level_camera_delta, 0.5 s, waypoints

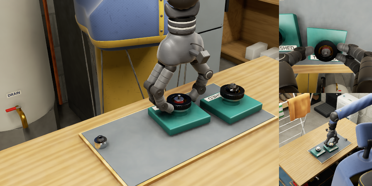R 85 430 717, 1 100 0, -88 0 -48, 56, tips 0 -40 167, 15 39 168, -15 39 169. Camera 494, -1 49 87, 100 3 0

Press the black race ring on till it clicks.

R499485501500500500495t500503495i500497494m500496494
